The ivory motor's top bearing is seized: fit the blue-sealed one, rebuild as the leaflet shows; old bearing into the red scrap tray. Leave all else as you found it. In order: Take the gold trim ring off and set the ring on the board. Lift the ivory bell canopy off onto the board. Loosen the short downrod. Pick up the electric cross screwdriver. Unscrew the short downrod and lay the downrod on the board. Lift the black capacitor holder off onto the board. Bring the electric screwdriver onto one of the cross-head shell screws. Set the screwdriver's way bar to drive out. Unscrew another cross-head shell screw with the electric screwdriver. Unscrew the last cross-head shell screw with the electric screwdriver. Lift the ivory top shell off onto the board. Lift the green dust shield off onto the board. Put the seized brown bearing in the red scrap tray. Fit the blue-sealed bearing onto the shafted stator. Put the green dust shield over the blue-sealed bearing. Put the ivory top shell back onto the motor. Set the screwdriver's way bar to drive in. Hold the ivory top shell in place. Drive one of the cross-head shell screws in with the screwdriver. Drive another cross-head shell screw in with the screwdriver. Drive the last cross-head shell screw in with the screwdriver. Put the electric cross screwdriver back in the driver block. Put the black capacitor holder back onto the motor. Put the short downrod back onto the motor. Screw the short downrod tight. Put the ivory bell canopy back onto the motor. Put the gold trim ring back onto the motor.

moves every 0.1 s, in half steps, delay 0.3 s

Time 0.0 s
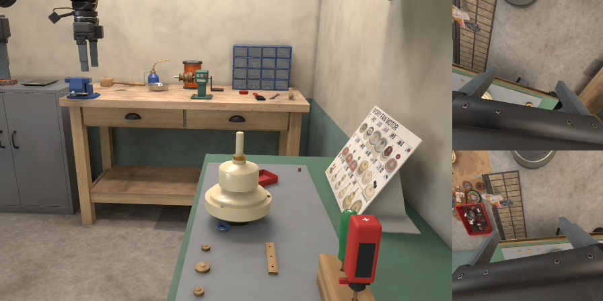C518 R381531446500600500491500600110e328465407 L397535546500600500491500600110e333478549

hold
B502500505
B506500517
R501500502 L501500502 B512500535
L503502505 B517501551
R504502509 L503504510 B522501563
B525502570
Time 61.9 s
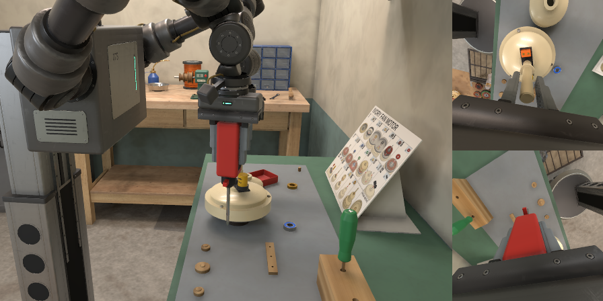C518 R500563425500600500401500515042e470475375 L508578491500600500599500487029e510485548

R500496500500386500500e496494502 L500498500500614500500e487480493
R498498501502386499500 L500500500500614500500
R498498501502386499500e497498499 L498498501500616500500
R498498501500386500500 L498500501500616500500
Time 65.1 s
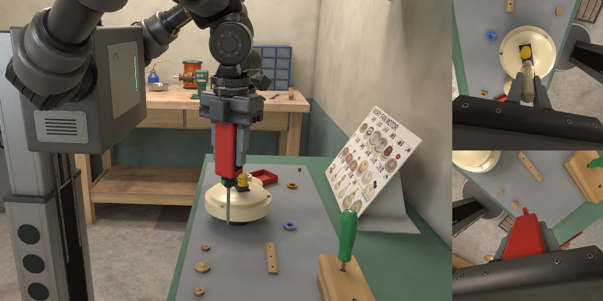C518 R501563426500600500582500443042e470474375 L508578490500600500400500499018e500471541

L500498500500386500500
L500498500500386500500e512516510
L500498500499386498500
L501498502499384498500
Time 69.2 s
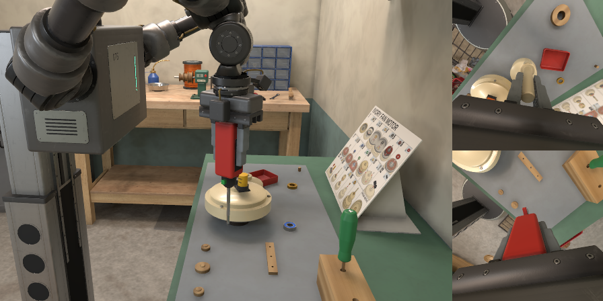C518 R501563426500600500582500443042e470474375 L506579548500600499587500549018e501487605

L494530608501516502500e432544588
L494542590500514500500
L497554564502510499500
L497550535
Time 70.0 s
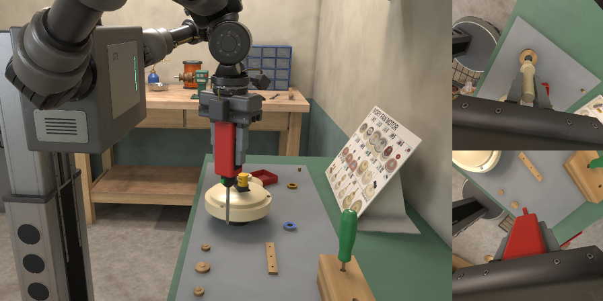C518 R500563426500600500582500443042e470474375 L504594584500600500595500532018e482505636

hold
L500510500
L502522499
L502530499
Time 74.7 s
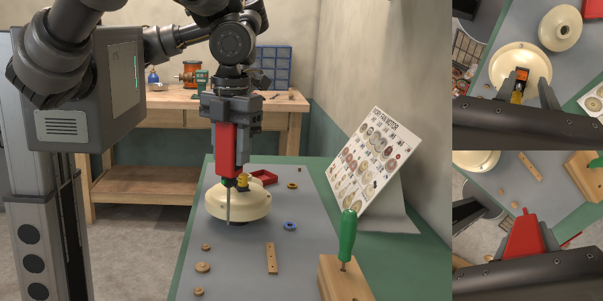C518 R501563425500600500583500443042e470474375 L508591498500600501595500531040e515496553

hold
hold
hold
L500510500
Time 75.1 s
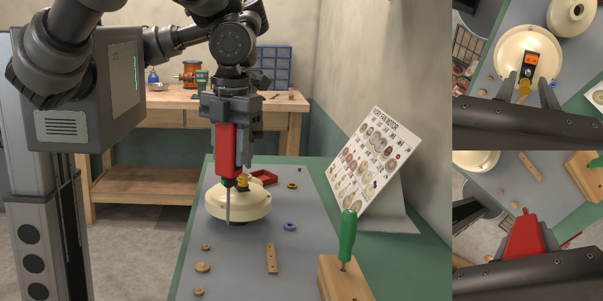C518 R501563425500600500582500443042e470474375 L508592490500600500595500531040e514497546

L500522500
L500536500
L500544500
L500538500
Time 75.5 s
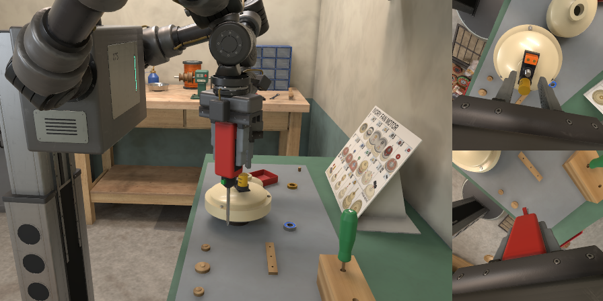C518 R501563425500600500582500443042e470474375 L508592490500600500595500531040e515497546

L500526500
L500512500
hold
hold
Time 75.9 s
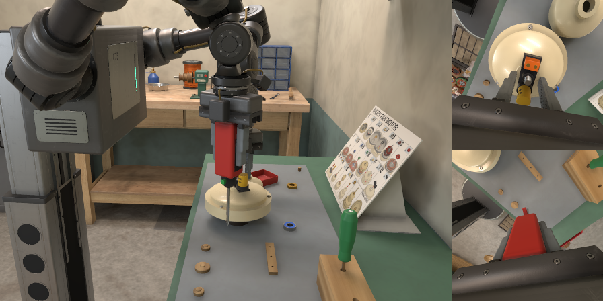C518 R501563425500600500582500443042e470474375 L508601490500600500595500531040e516504545

L499500503500500500471
hold
hold
hold
hold
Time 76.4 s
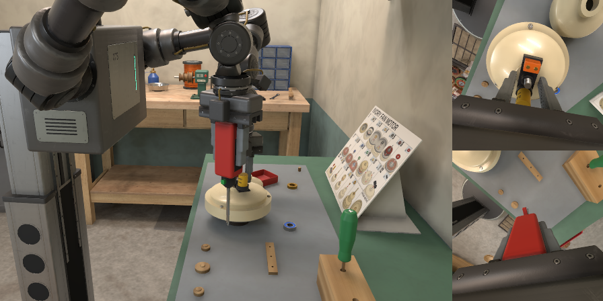C518 R501563425500600500582500443042e470474375 L508602490500600500595500531040e516505545

L500498500
L500492500
L500482500
L500462500
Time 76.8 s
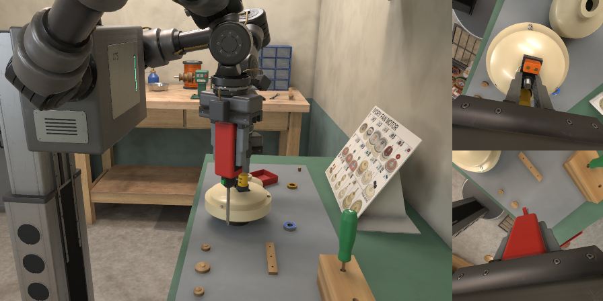C518 R501563425500600500582500443042e470474375 L508602490500600500595500531021e516505545

L500442500e487450505
L499428503
L496426509
L492446524
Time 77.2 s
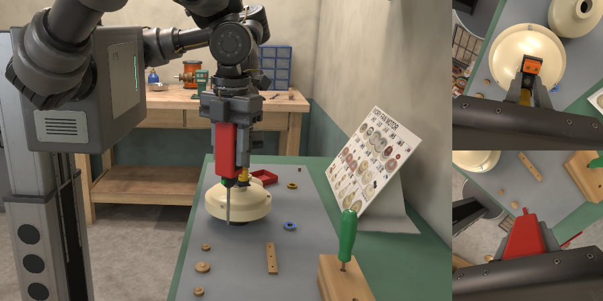C518 R501563425500600500582500443042e470474375 L508597490500600500595500531021e516502545

L488478544
L484508566
L479528582
L477538592
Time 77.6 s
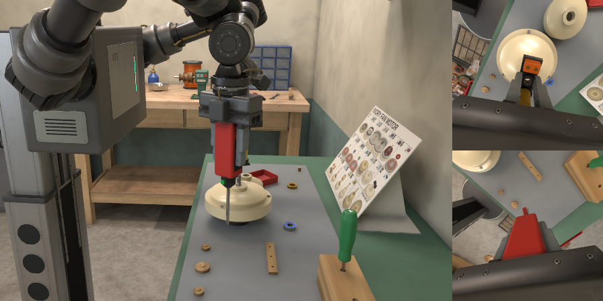C518 R500563425500600500582500443042e470474375 L507584493500600500595500531021e513492549

L475542598e506522575
L475542598
L474542596
L473542594
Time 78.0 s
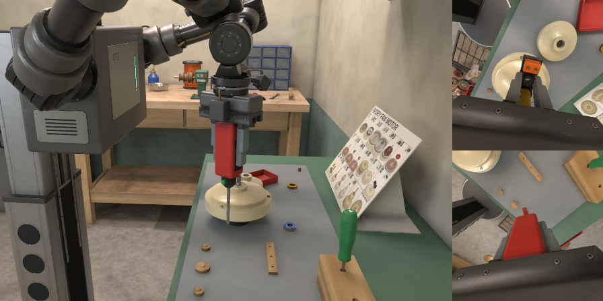C518 R501563426500600500582500443042e470474375 L503591513500600499595500531021e515495567

L474542596
L475548593
L478556585
L483572564
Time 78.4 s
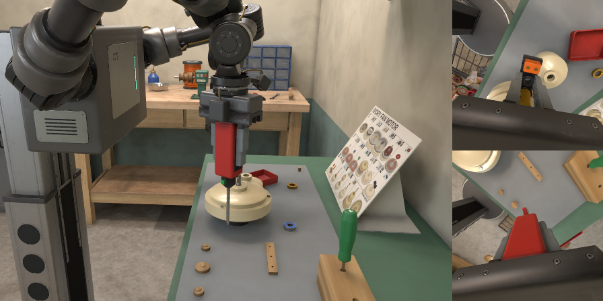C518 R501563425500600500582500443042e470474375 L498599530500600499595500531021e515501579

L491588536e501578524
L497592513
L501580502
L499556498
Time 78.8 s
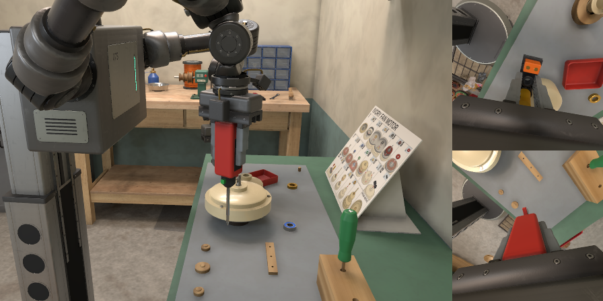C518 R500563426500600500582500443042e470474375 L494612545500600499595501531021e513513595

L498536501
L498518501
hold
hold
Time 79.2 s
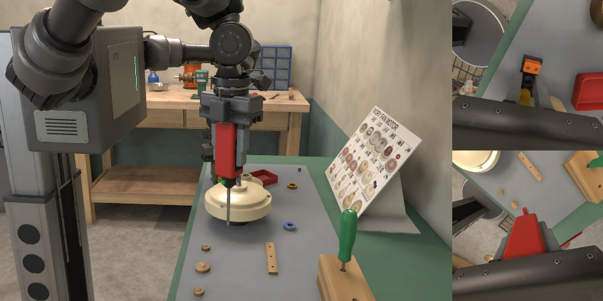C518 R501563425500600500582500443042e470474375 L494627546500600500595500531021e514527595

hold
L500500500500500500511
hold
hold
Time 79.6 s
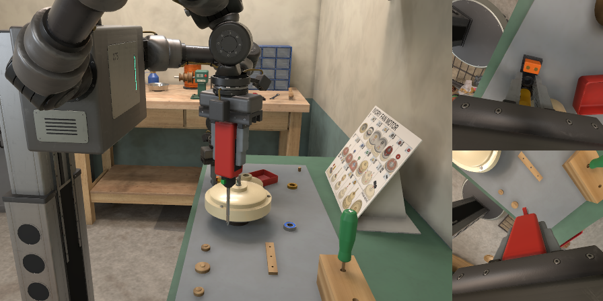C518 R501563426500600500583500443042e470474375 L494628546500600500595500531021e514529596

hold
R499498507 L500494500
R498500519 L500482500
R496502540 L500458500
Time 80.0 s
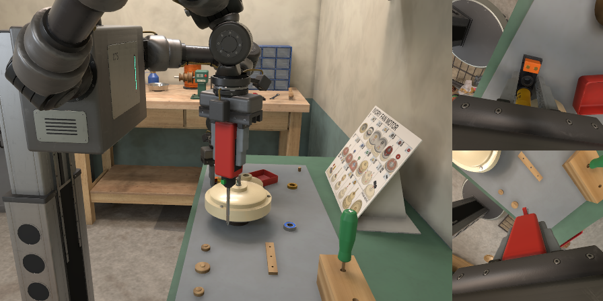C518 R501563426500600500582500443042e470474375 L494629546500600500595500531032e514529596

R496504567e535486552 L499432498
R494506590e546482573 L503416487496506500500
R491508603e550486587 L506418472489514501500
R490508610e551490593 L511432454481520503494
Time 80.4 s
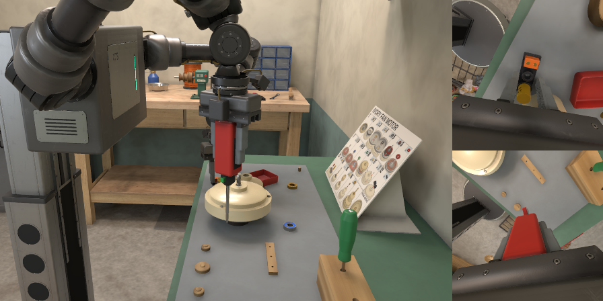C518 R500564431500600500582500443042e472473378 L494623546500600500595500531032e514526596

R493508611e547494597 L513450442478524505500
R493508606e540496598 L516460434476526505493
R493508598 L517466436475528504500
R495504579 L516464434473528505496
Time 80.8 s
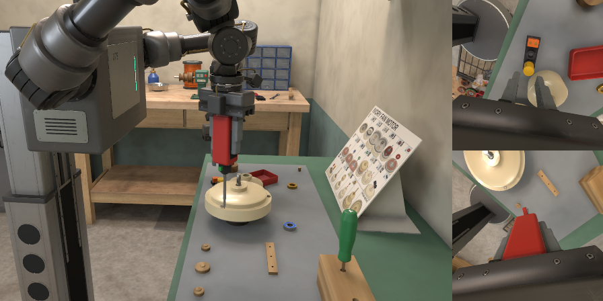C518 R499566452500600500582500443042e482471395 L496607539499600491598503521026e512513598

R496502554 L514464435473528505500
R496500529 L513464433475526504497e500500500
L513464433474526502500e501500497
L513462433472526503496e501504497
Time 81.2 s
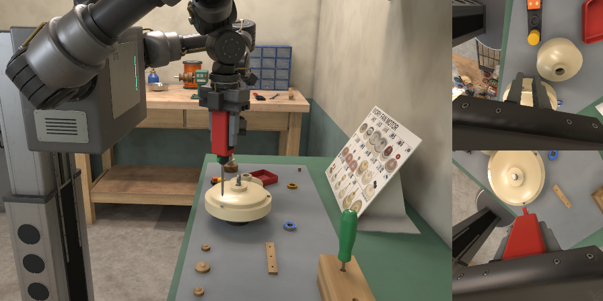C518 R498568471500600500582500443042e490470413 L499600525492596474600509500018e511512600

L514464435473528505500
L512464436475528504500
L512462436475528504500
L513464437473526505496
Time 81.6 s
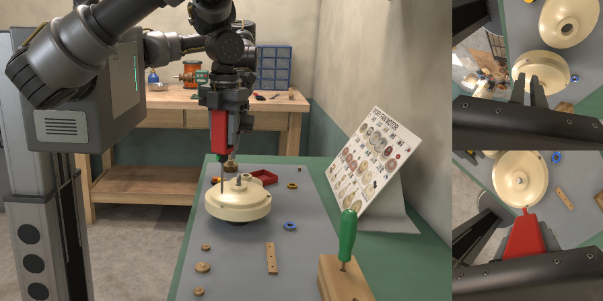C518 R497568473500600500582500443042e491471417 L502592512483590459598509480011e511512600

L512462436473526505500
L512464440475526504495
L511466445477524503500
L507474456481518503500
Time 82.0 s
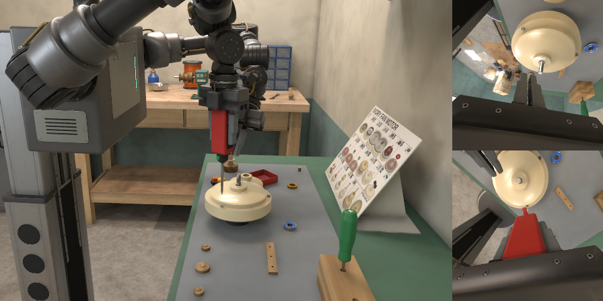C518 R497568473500600500583500443042e491471417 L505585499472581448591506460004e513514596

L503480467487512502500e506498477
L495490473494506501500
L482496469
L476498465
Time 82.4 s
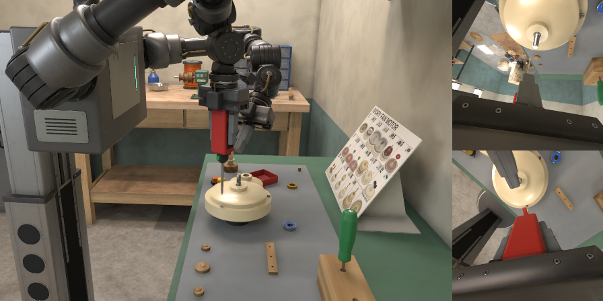C518 R497568473500600500583500443042e491471417 L507579488461572442584501445000e516516590

L477498467
L482500473
L485500479
L488500486
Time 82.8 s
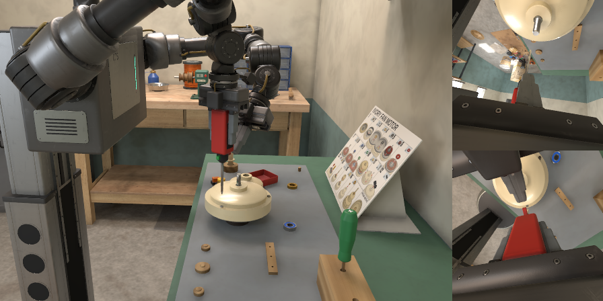C518 R497568473500600500583500443042e491471417 L504578482460571442583500444000e517516585

hold
hold
hold
L502500504
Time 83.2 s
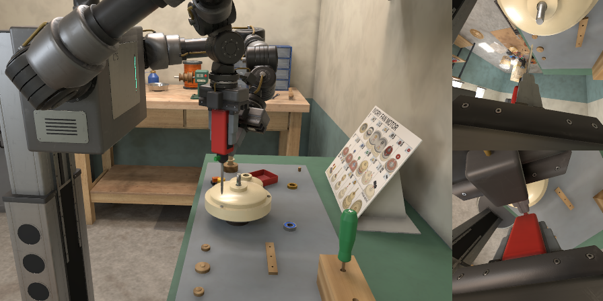C518 R497568473500600500582500443042e491471417 L501578478460571442583500444000e518517581

L508500512
L518500531
L530502554503500496500
L532506578510500493512e484470548
L529512593521500487500
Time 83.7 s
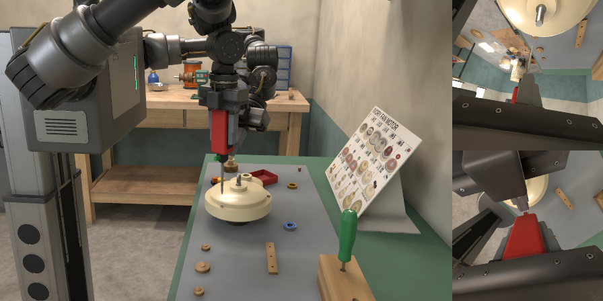C518 R497568473500600500582500443042e491471417 L503578481460571442583500444000e517517583

R498498501499522498500 L520514597525498483523
R499496498499564498500 L517514601529498481500
R499498498500598500500e503502501 L516516604530498480519
R500498500500610500500 L519516605532500479500
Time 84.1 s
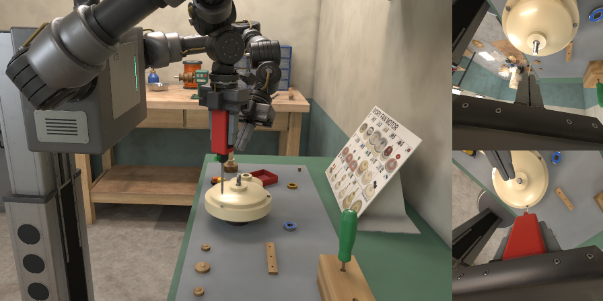C518 R497568473500600500582500443042e491471417 L508580496465578448583500444008e515512591

R500498500500612500500 L519516605532500479510
R500498500500610500500e502504499 L517514605532500479500e478460522
R500498500500608500500 L516514604530498480511e478462518
R498498501500610500500 L517512605530498480500
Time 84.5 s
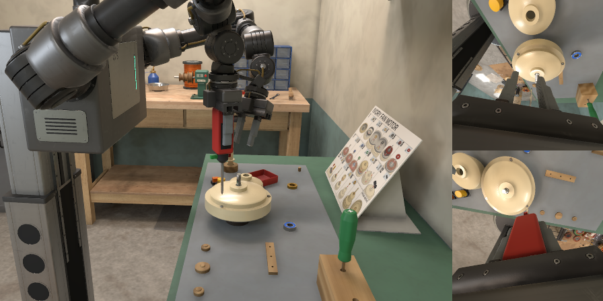C518 R497568473500600500519500402042e492472416 L512583520479592468584500445044e509502600

R498496501500610500500 L517512601531498482508
R500498500499612498500e502502499 L517510592529500483500
R500498500500610500500 L514508573522500487503
R498498501500610500500e502502499 L509506549515500490500
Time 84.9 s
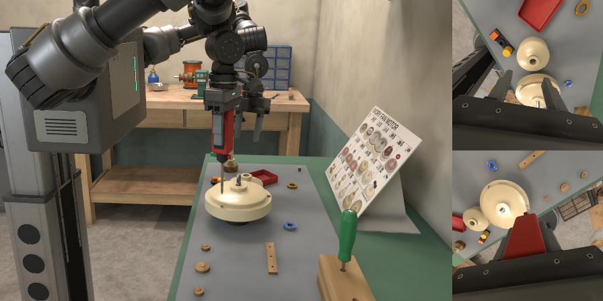C518 R497568473500600500444500417042e492473416 L516586541492599488584500446063e505496605

R498498501500610500500 L505502527
R499498498500610500500e502502499 L501500511505500497500
R499498498500610500500
R499498498500612500500
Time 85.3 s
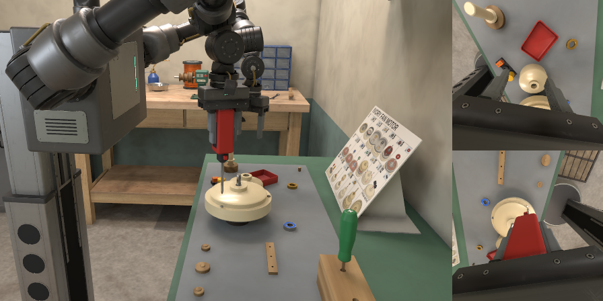C518 R497568473500600500402500481042e493474416 L518587552500600499584500446066e503494607

R500498500500586500500e501502497
R501498502500544500500
hold
R498498501500502500500
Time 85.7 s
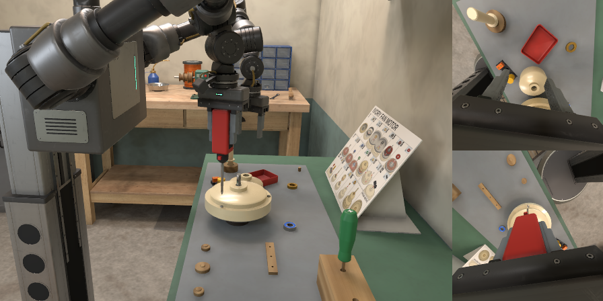C518 R497568473500600500414500551042e493475415 L518587552500600500584500446066e503494606

hold
hold
R497510499
R498522501
R498530501
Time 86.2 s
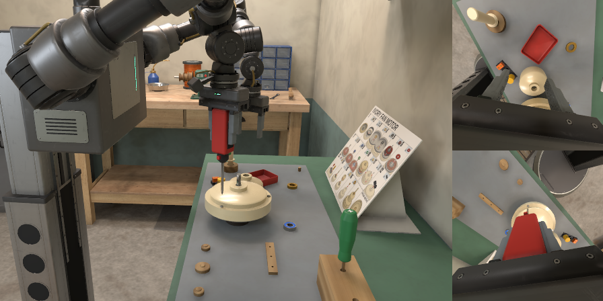C518 R497568473500600500417500556042e493475416 L518587553500600500584500446066e503494606

R498530501
R498528501
R498524501
R499520498
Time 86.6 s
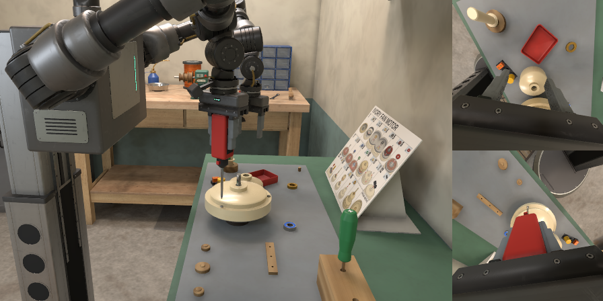C518 R497573473500600500417500556042e496479417 L518587552500600500584500446066e503494606

R499518498
R499518498
hold
hold
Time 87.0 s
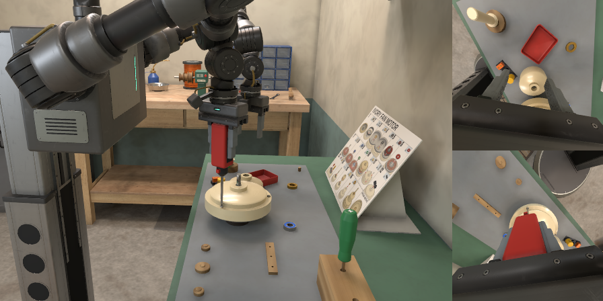C518 R497577473500600500417500556042e497481417 L518587552500600500584500446066e503494606

hold
hold
R501518497
hold
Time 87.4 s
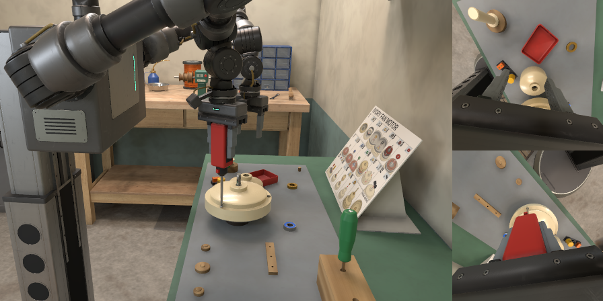C518 R497577473501600499417501556042e497481417 L518587553500600500584500446066e503494606

R502516499
hold
hold
hold
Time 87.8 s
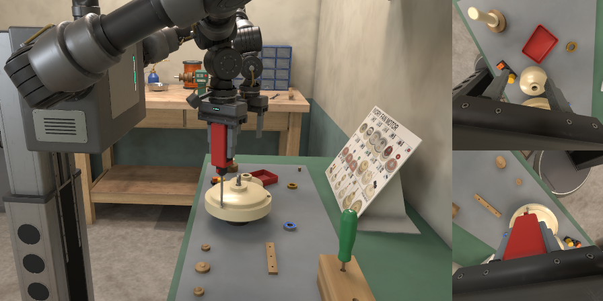C518 R497576473501600500417501556042e497481417 L518587553500600500584500446066e503494606

hold
hold
R501516497
hold
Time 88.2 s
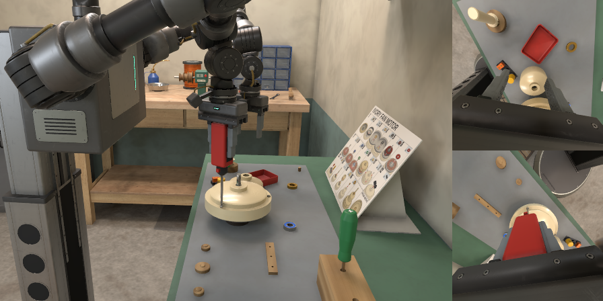C518 R497576473500600499417501556042e497481418 L518587553500600500584500446066e503494606

hold
hold
hold
hold
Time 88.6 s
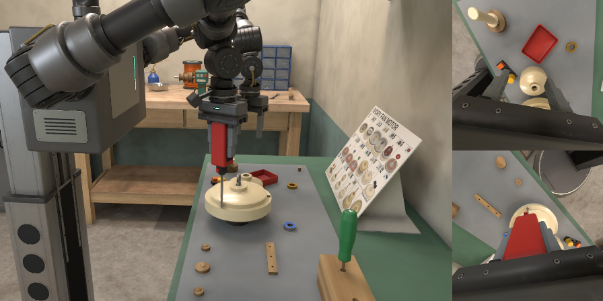C518 R497576473501600499417501556042e497481417 L518587553500600500584500446066e503494606

hold
hold
R501518497
hold
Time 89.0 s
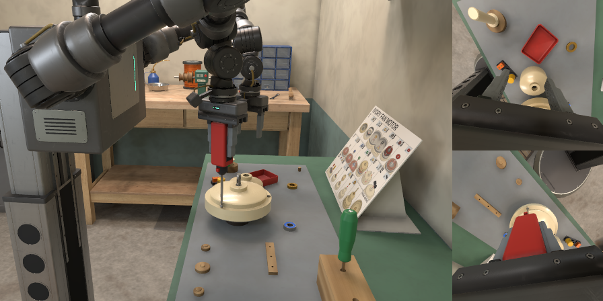C518 R497576473501600499417501556042e497481417 L518587553500600500584500446066e503494606

hold
hold
hold
hold
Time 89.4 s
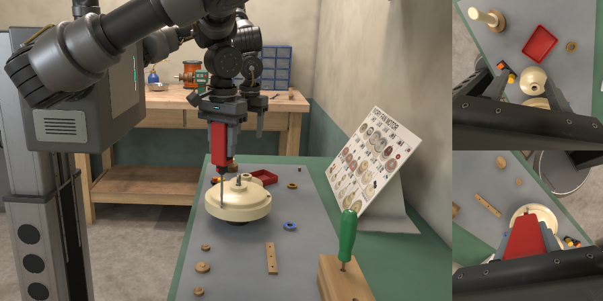C518 R497576473501600499417501556042e497481417 L518587553500600500584500446066e503494606

hold
hold
hold
hold
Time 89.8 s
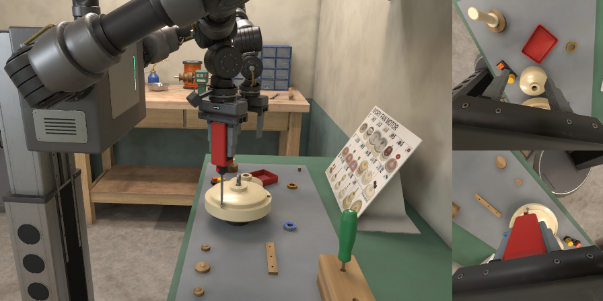C518 R497576473501600500417501556042e497481417 L518587553500600500584500446066e503494606

hold
hold
hold
hold
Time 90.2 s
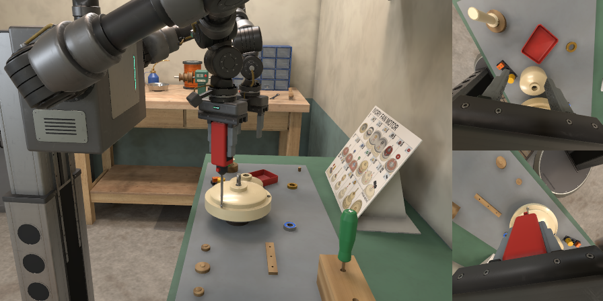C518 R497576473501600500417501556042e497481417 L518587553500600500584500446066e503494606

hold
hold
hold
hold
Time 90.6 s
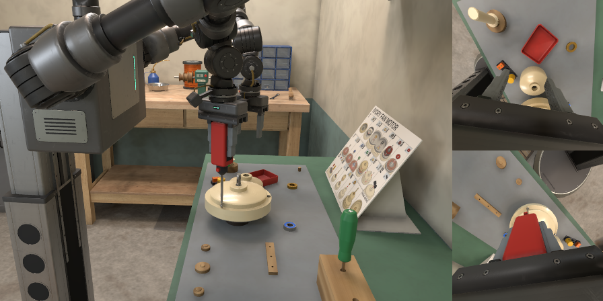C518 R497576473501600500417501556042e497481417 L518587553500600500584500446066e503494606

hold
hold
R499506498
R499492498
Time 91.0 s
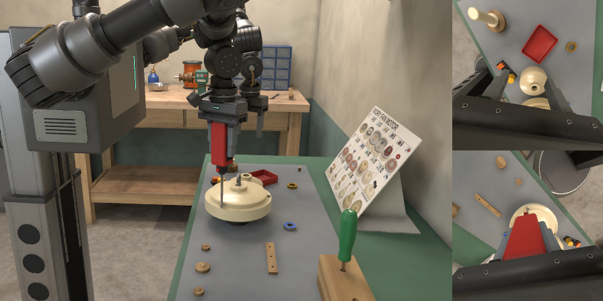C518 R497576473501600500417501556042e497481417 L518587553500600500584500446066e503494606

R502464499e481470494
R501434502e470452493
R498426519e471450505
R497444538e482462527
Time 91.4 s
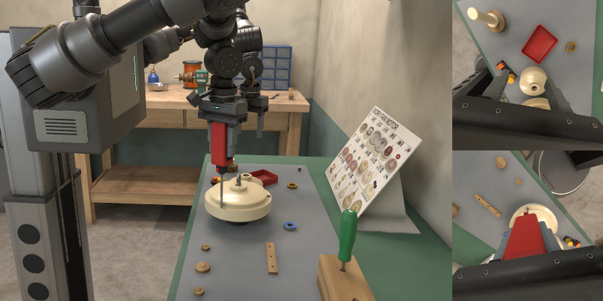C518 R497576473500600500417500556042e497481417 L518587553500600500584500446066e503494606

R503474563
R507500581
R507514597
R504518601
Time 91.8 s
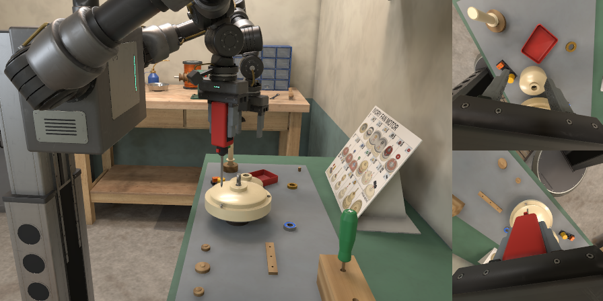C518 R497563476500600500417500556042e492472418 L518587552500600500584500446066e503494606

R501518596
R501514582e499514583
R503510559e496506558
R503506537
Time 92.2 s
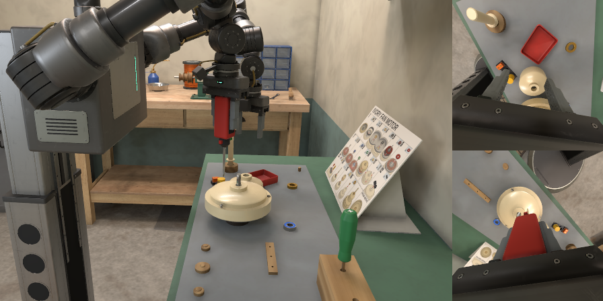C518 R498565495499600499417500556042e494474436 L518587553500600500584500446066e503494606

R501502515
hold
R499498498 L499500498
hold
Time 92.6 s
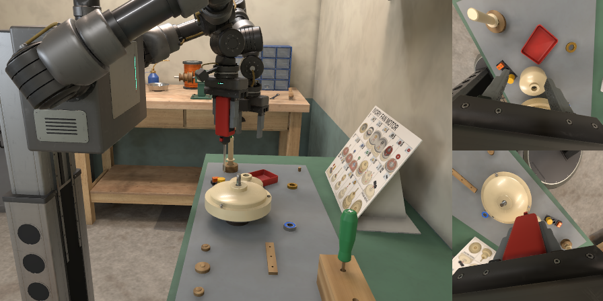C518 R498568508500600499417500556042e494476450 L518587553500600500584500446066e503494606

R500500500
R498512501
R498524501
R498530501
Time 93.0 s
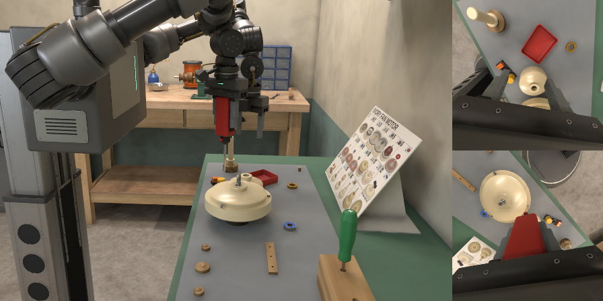C518 R499568509500600500417500556042e494476450 L518587552500600500584500446066e503494606

R500530500
R497528499
R497524499
R498520501
